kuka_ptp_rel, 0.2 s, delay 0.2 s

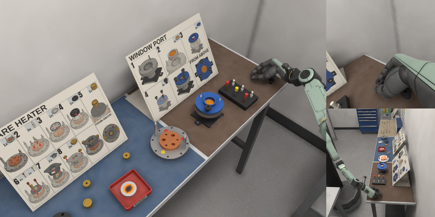R joints 31 24 65 43 -42 12, 764 -231 903, 55 55 -63, 71 -71 0, 9, tips 21 37 148, 21 76 150, 8 54 75, -13 51 67. Torso joints 716. Camera 90 686 1899, 55 -34 -76, -53 -85 0

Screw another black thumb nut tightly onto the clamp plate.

PTP_REL {A1 0.01, A2 -0.01, A3 0.07, A4 -0.03, A5 -0.04, A6 0.04}
GRIP(0.0)
